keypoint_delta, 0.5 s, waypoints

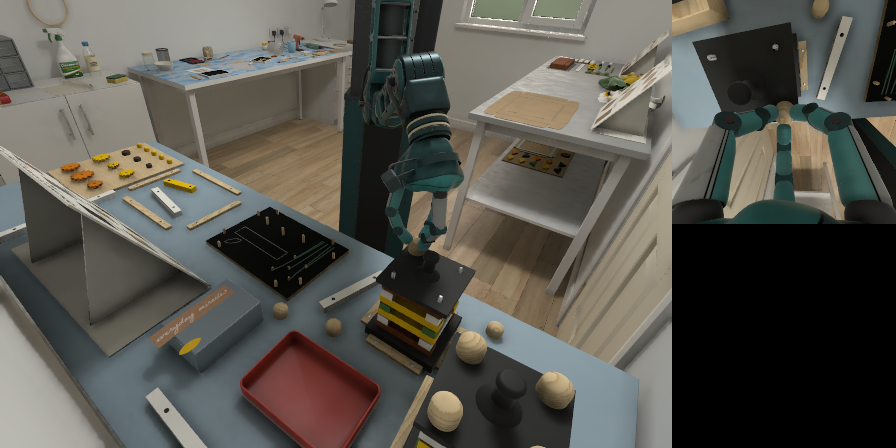R 145 340 445, 2 99 -12, -25 12 96, 16, tips 0 -16 153, 14 8 153, -14 8 153. Base. Camera 501, 2 58 81, 100 -3 0

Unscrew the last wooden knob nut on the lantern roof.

R500506499512503527487497476t500503499i497498498m502499499 B500500500
